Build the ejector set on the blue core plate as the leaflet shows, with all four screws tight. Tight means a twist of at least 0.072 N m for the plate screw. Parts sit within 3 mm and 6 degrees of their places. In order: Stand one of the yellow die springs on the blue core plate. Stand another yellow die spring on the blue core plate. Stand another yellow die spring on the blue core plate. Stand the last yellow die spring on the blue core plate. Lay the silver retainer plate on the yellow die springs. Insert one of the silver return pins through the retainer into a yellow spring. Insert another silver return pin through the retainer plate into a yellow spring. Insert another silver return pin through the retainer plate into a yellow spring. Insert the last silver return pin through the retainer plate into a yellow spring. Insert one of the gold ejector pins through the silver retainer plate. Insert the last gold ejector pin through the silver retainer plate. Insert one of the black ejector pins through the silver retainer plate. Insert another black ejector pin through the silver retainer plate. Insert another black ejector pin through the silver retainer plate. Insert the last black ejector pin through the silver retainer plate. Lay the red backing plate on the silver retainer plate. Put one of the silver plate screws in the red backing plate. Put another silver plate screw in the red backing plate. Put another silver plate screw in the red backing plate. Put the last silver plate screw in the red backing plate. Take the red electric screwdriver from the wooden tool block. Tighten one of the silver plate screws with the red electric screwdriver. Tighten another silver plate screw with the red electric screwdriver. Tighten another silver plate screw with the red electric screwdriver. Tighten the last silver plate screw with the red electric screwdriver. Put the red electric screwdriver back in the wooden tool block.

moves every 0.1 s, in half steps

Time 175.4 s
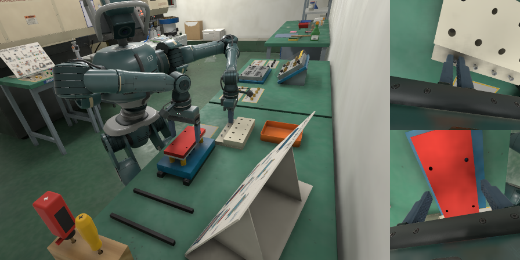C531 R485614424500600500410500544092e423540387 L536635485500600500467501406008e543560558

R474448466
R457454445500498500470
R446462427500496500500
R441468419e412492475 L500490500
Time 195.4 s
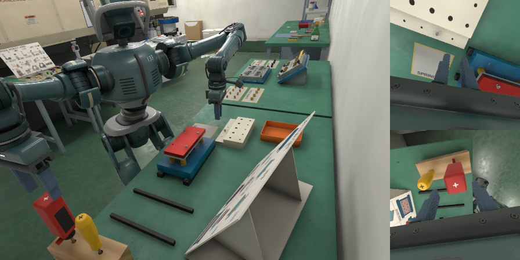C531 R418582331500600500406500535062e362543380 L520613458500600500468500405020e547543527

L539562554
L526568534
L512560516
L504544507
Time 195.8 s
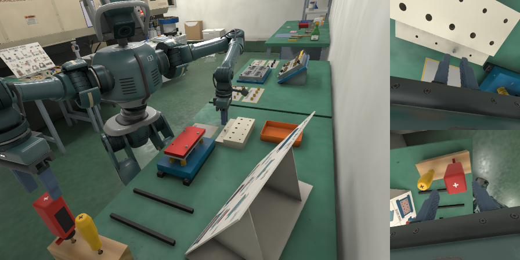C531 R418582331500600500406500535062e362542380 L526627466500600501468501405020e548551535

L501530501
L500518500
hold
hold
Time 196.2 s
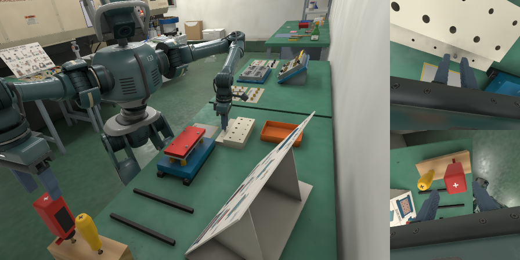C531 R418582331500600500406500535062e362542380 L526631466500600501468501405020e548553535

L500500500
hold
L501506499501500501500
L501514499
L500518500
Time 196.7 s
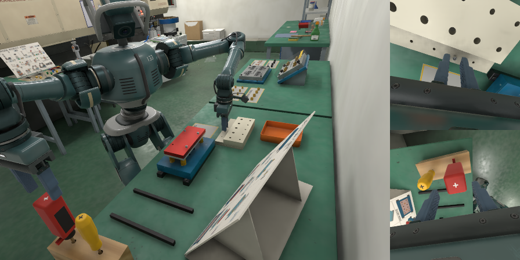C531 R418582331500600500406500535062e362542380 L526633466499600501468501405020e549553534

L500518500
L500514500
hold
hold
L500500500500500500486
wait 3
